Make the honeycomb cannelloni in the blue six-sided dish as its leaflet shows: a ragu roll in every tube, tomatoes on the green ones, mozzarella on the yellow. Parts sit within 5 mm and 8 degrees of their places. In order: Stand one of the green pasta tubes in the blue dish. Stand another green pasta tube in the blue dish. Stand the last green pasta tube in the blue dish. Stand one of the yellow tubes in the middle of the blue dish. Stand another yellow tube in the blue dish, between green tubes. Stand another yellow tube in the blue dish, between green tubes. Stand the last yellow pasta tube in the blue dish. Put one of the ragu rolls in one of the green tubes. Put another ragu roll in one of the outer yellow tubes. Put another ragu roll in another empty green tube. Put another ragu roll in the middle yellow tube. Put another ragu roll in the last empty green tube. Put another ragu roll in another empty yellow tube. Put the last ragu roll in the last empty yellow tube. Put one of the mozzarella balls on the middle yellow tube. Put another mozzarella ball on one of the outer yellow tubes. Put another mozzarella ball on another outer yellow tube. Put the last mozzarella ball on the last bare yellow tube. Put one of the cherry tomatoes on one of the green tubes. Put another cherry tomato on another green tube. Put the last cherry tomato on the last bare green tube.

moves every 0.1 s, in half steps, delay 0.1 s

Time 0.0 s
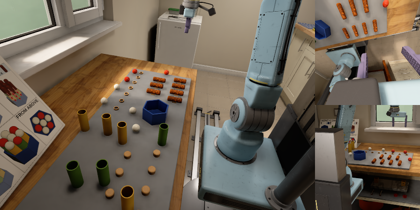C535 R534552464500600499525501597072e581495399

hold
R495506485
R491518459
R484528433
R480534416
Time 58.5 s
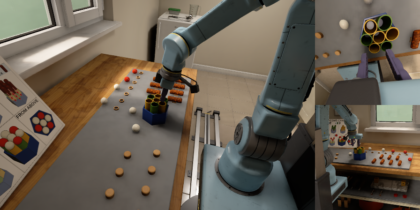C535 R512595393481598504525501597039e572493354

R557522588507500520500
R557522588507500520500
R558526586507500520500e541510569
R547534571507500516500e548516578
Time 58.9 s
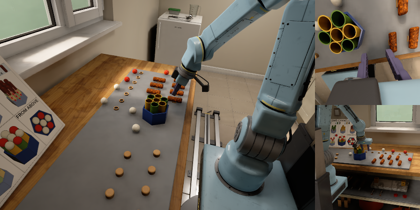C535 R524600413466594508525500597039e579494366

R533540550504500510500
R518540529501500507500
R506534511
R499520502
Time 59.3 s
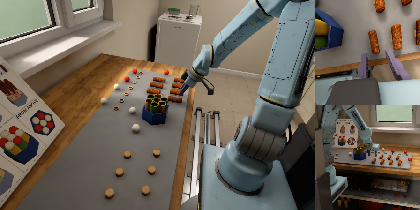C535 R531608422459591511525500597039e588499381

hold
hold
hold
hold
R497516503500498500500
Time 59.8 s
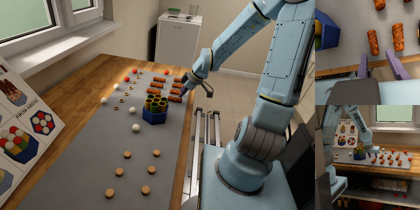C535 R531610422459591511525500597039e588499382

R494532504500496500500
R496536505
R498532504
R499528502
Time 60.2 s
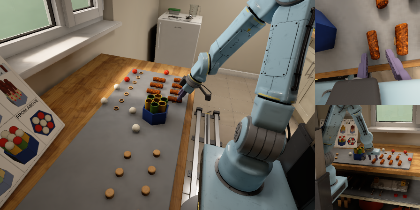C535 R530616423459591510523500597039e588503391

R499522502
R501512503
R502506505
hold
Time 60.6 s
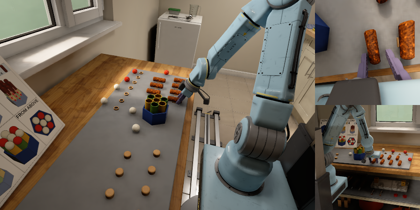C535 R530620424459591510523500597039e588505395

hold
R500500500500500500483
hold
hold
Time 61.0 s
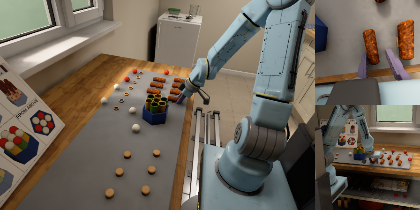C535 R530620424459591510523500597035e588505396

hold
R500498500501500498500
R500496500497498490500
R498492499496500483500
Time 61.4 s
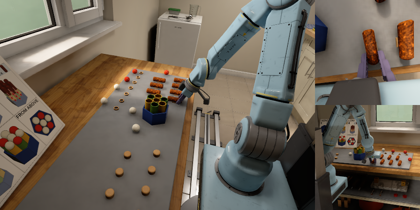C535 R530620424460591510523500597022e584504394

R497488501496500479500e432480461
R500488500495500476500e438486466
R500488500494500474500e448492474
R498488499493500469500e452496480
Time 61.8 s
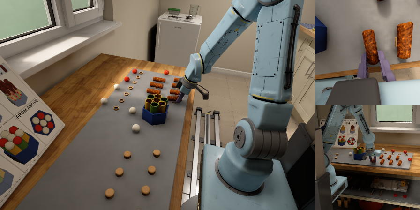C535 R530618424476597506523500597022e571500387

R497486501493500465500
R495486502492500462500
R493486501492500462500
R493488501491500464500
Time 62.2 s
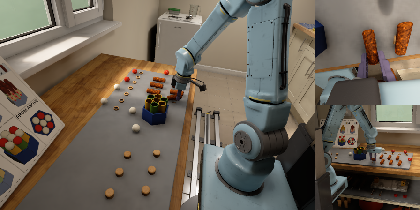C535 R529615424502600500523500597022e561501385

R493490501491500464500
R490490503491500464500
R488490502491500464500
R490490503491500464500
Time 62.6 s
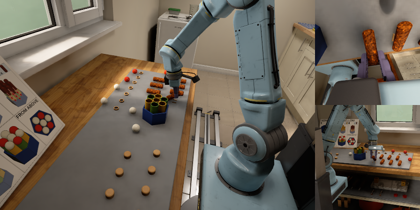C535 R527612425529595493523500597022e551505389

R488492502491500464500
R487492501492500462500
R486494503491498464500
R488494504491498464500
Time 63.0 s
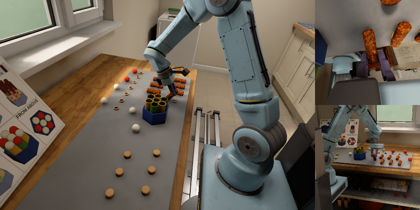C535 R525610425555583488523499597022e540512393

R488488502492500467500
R489458495494500474500
R490430483496496483500
R487420458498490484500
